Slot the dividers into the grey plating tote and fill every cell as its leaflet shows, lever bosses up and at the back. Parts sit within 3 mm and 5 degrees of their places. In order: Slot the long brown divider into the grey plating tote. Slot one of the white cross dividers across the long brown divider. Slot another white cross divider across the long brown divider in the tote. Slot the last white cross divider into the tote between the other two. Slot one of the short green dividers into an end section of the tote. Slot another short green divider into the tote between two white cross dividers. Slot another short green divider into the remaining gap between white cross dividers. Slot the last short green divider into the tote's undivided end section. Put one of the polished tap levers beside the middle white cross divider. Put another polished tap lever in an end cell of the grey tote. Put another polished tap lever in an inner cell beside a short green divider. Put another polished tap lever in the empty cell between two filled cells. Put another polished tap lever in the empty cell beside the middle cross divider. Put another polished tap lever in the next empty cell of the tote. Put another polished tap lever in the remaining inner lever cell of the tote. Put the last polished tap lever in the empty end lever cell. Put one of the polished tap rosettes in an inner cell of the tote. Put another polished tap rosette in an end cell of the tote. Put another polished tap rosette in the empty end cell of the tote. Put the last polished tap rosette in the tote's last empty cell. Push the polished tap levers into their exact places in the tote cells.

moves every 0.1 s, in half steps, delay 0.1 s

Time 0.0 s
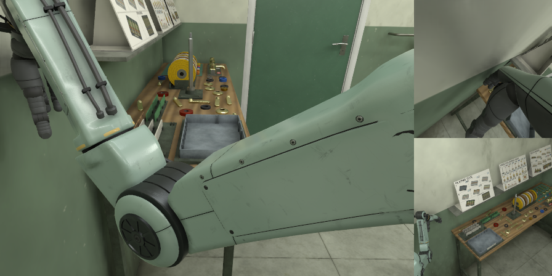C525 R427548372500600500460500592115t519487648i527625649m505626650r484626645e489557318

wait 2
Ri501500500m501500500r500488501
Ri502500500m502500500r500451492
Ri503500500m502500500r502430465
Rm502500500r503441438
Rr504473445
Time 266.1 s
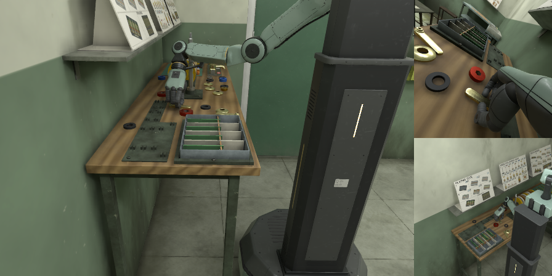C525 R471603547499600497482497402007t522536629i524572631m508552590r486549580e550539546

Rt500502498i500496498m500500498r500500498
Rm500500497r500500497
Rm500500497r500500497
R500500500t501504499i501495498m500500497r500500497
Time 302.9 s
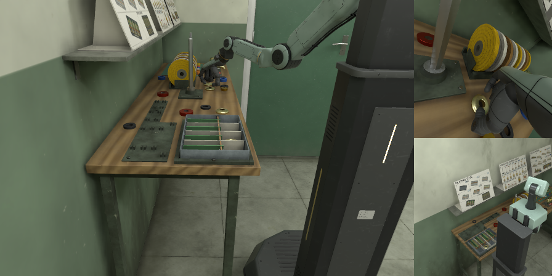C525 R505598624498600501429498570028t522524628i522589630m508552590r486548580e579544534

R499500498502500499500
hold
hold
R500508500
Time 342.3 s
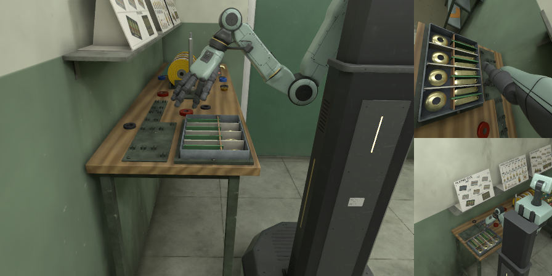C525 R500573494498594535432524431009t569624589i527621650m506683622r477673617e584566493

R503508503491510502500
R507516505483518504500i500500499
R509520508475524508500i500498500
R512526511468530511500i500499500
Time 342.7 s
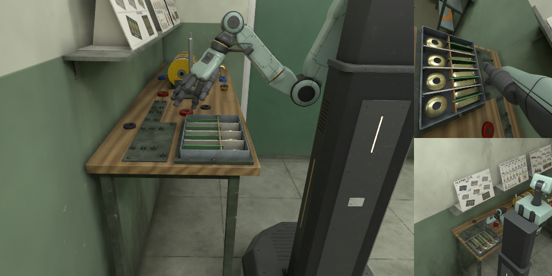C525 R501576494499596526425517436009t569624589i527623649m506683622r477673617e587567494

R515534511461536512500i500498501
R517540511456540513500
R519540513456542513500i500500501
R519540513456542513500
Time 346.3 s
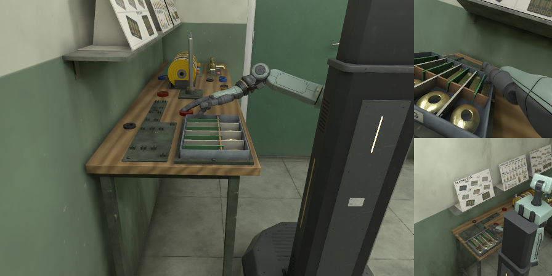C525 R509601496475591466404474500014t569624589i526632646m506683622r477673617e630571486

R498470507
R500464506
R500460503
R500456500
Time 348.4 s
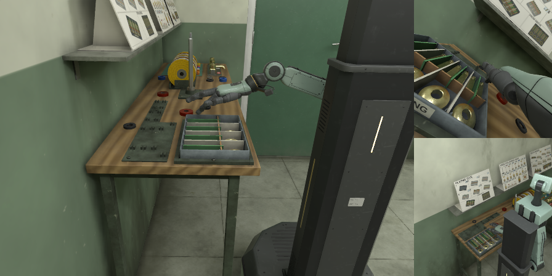C525 R512596497466594500406466500015t569624589i525635645m506683622r477673617e643568486

R501502502
R500514503
R500528503
R500530503
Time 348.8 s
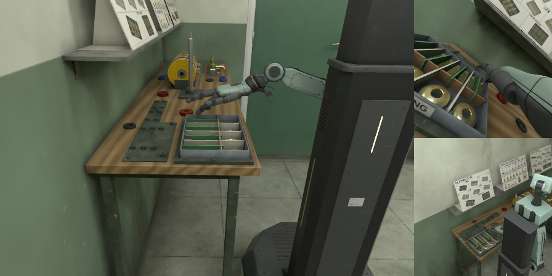C525 R512596498466594500406466500015t569624589i525635645m506683622r477673617e643568486

R501528502
R503520500
R507514499
R509512498
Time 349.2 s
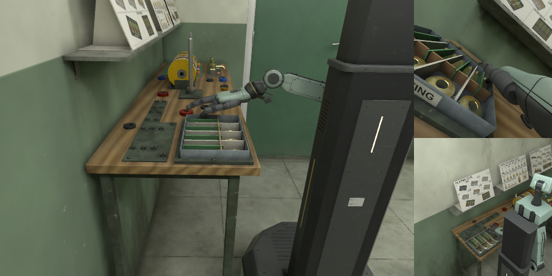C525 R512603498466594500406466500015t569624589i525635645m506683622r477673617e644568485

R513514497
R512510495i499500500
R509506495i499499500
Ri499499500
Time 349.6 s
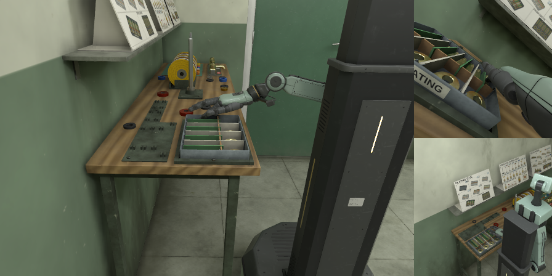C525 R514605497465594500406465500017t569624589i525639643m506683622r477673617e647567485

R502502499i499500500
R496496501i499502499
R488488502i499502499
R488480502i499502499
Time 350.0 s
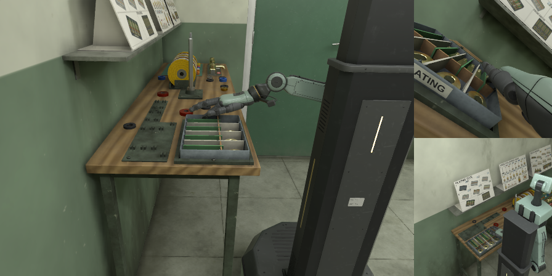C525 R515605497465594500406465500018t569624589i523639643m506683622r477673617e647567485

R493476501
R497470500
R500462500
R500456500
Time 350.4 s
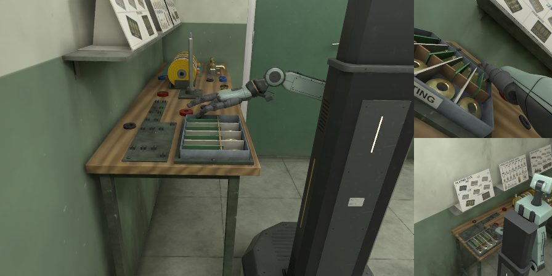C525 R513600497466594500406466500018t569624589i523641642m506683622r477673617e645568486

R500458500
R500476500
R500492500
hold
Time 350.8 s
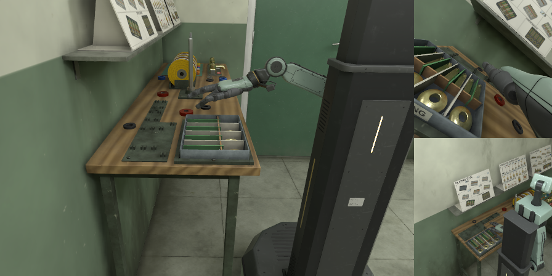C525 R513592497466594500406466500018t569624589i523641642m506683622r477673617e643568486

hold
Ri505494503
Ri505490505
Ri504490505
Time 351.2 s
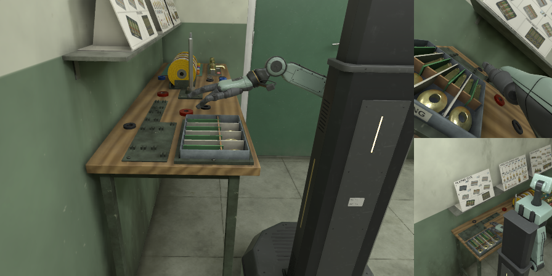C525 R513591497466594500406466500017t569624589i525637644m506683622r477673617e643568486

hold
Ri500492503
Ri500493502
Ri500495502
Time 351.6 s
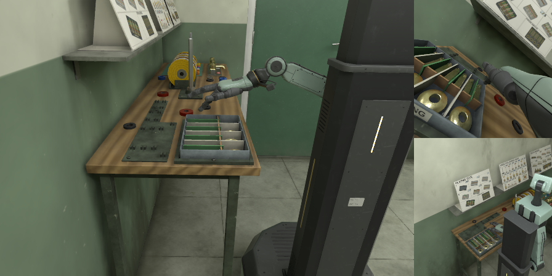C525 R513591497466594500406466500011t569624589i527626649m506683622r477673617e643568486

hold
hold
R498502491500498500500
R496502480500494500500
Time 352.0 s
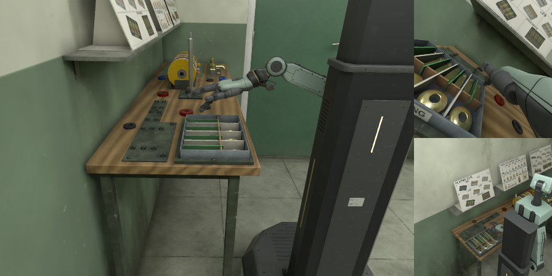C525 R513591497466594500406466500010t569624589i527623650m506683622r477673617e643568486

R494502468500490500500
R493502461500488500500
R492502457500486500500
R492502457498486501500
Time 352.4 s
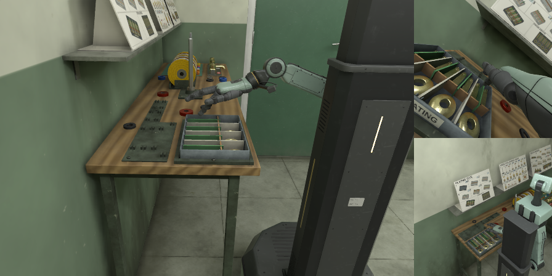C525 R512592490466594498406466492010t569624589i528623650m506683622r477673617e642569488

R491504458498486501500
R492504457500486500500
R492502457500486500500
R492502460498486501500
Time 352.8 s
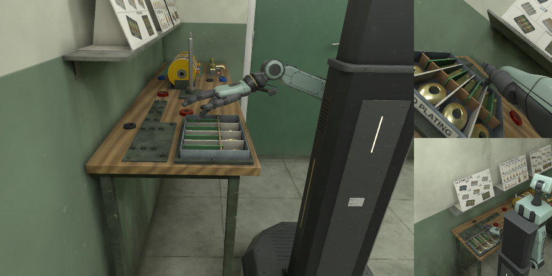C525 R510593480466594495408466482010t569624589i528623650m506683622r477673617e640569490

R493502467497488500500
R496502477499492498500
R500500487
hold
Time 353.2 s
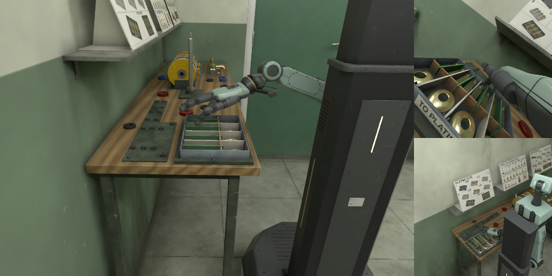C525 R509593473467594492409466476010t569624589i528623650m506683622r477673617e637570491

hold
R500500500
R500502500
R500514503
R500526503
R500532503
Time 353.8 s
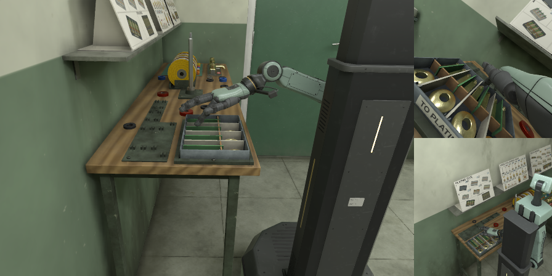C525 R509594473467594491409466476010t569624589i528623650m506683622r477673617e638570491

R501530502
R503522500
R507514499
R511512501
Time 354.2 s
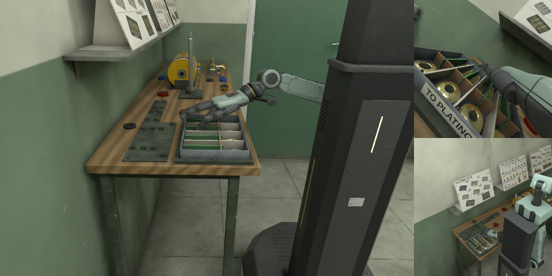C525 R509601474467594492409466476010t569624589i528623650m506683622r477673617e639569491

R514512501
R512508505i500501500
R509504508i499502499
R505504506i499503499
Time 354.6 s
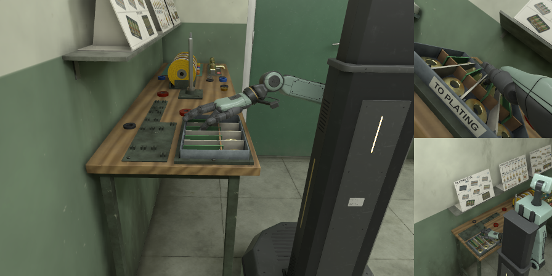C525 R511602474467594491409466476011t569624589i528626649m506683622r477673617e642569491

R501502502i499505498
R493494501
R486486502i500503499
R487480500i501499501
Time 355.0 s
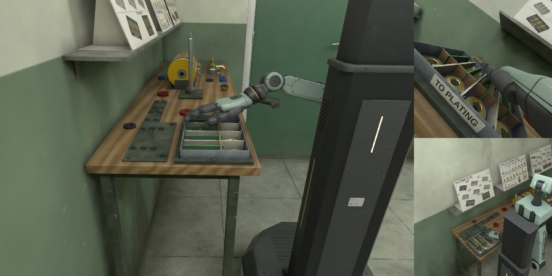C525 R512603475467594491409466476013t569624589i527629648m506683622r477673617e642569490

R493476498i501496502
R497468500i500494502
R498462501
R500460500i500497501
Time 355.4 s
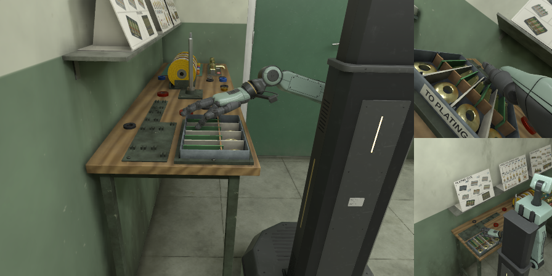C525 R510597475467594492409466476011t569624589i527626649m506683622r477673617e639569490

R499462498
R499476498
hold
hold
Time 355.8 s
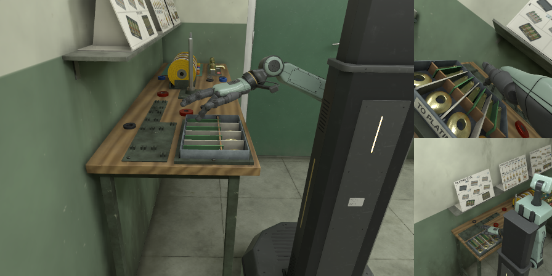C525 R509590475467594491409466476010t569624589i527623650m506683622r477673617e637570491

hold
R515500496500494503500
R532502489498486504500
R550508482498484504500
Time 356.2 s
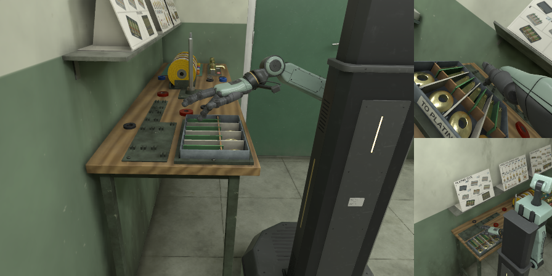C525 R511589474467594491410465474010t569624589i527623650m506683622r477673617e638569490

R560512478498482504500
R566516476497480505500
R566520476495480504500
R557518478497484503500
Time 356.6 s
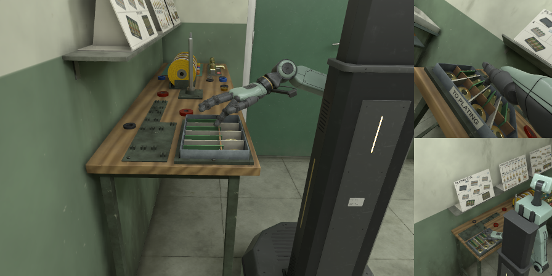C525 R523592469465592485416462462010t569624589i527623650m506683622r477673617e651566489

R544514481498488501500
R529510488500492500500
R518506493500494500500
R507502496
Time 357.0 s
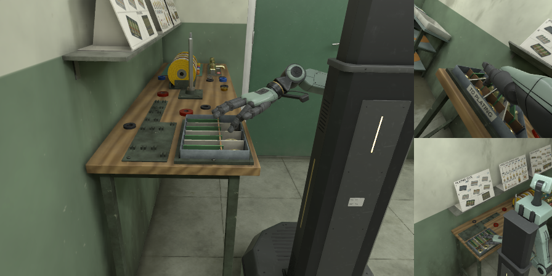C525 R534595465465592481421460454010t569624589i527623650m506683622r477673617e661562487

hold
hold
R500514503
R500528503
R498532501
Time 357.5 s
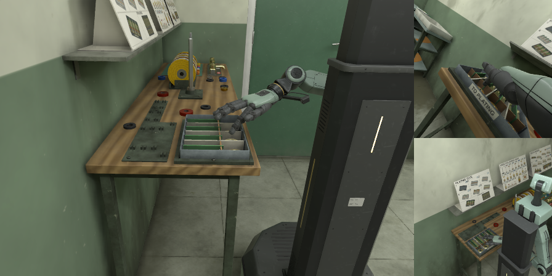C525 R534596465465592480421460454010t569624589i527623650m506683622r477673617e661562487

R500528500
R500524500
R500518500
R502512499
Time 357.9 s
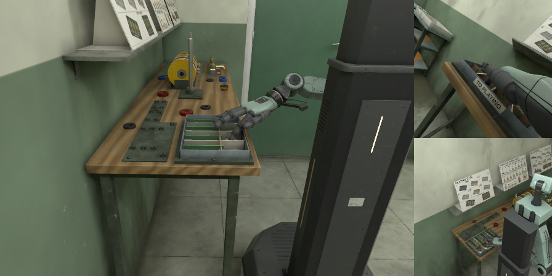C525 R534603465465592480421460454010t569624589i527623650m506683622r477673617e661562487

R504506499
R509504498i500499500
R510502497i500498501
R507502496i500496501
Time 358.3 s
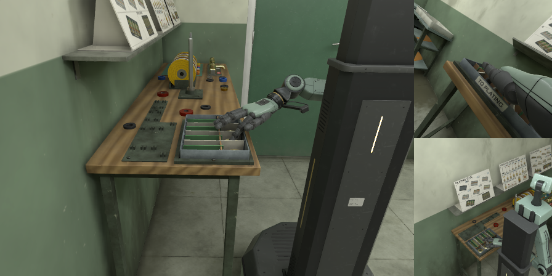C525 R535604465465591480421459454011t569624589i527625649m506683622r477673617e662562487

R506502498i500493502
hold
Ri501490503
R496498501
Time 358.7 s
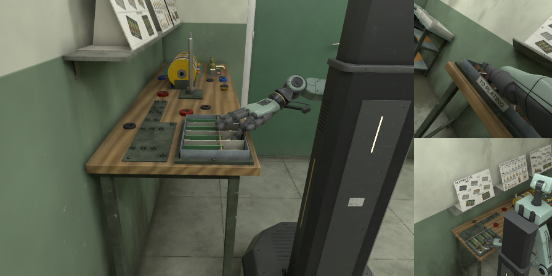C525 R536604464464591480421459454010t569624589i527624649m506683622r477673617e664561487

R493496504i502489503
R493488504i502493502
R497478503i500497501
R500466500i498505498
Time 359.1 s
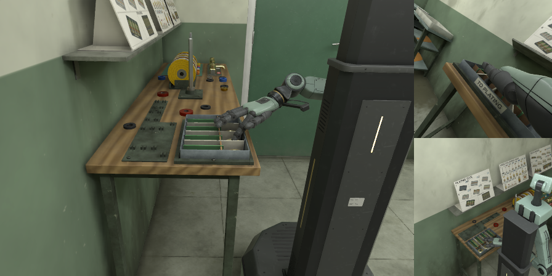C525 R535602465465591480421459454006t569624589i529616652m506683622r477673617e662561487

R500460500
R500454500i499505498
R500456500i500505499
R500472500
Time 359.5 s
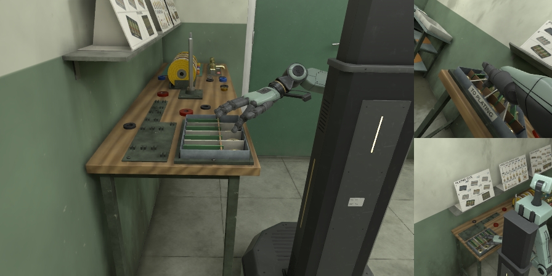C525 R535593465465591480421460454007t569624589i527617651m506683622r477673617e662562487

Ri500505499
Ri500502499
hold
Ri500503499
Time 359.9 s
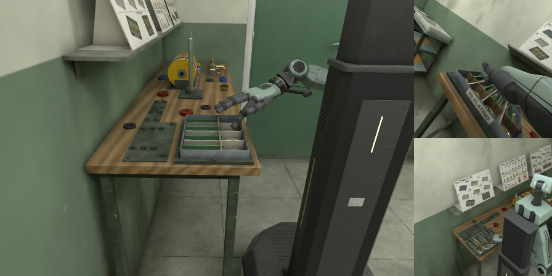C525 R535591465465592480421460454008t569624589i527620651m506683622r477673617e662562487

Rt509493504i499506498m500491509r500498502
Rt526462524i497506498m499446529r501471521
Rt517427546i495504498m500391510r505417524
Rt477399554i494503499m502387463r508386483
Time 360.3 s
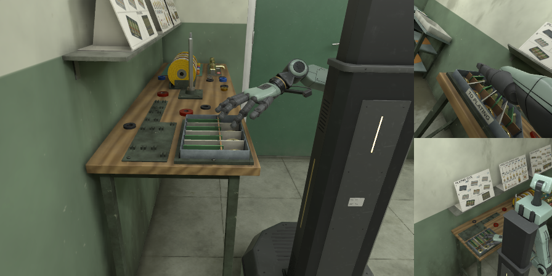C525 R535591465465592480421460454013t588604603i525623650m505648646r478655632e662562487

Rt431399536m503430440r508411443
Rt436433514r504461443
Rt466468499
Rt486489497r500500491
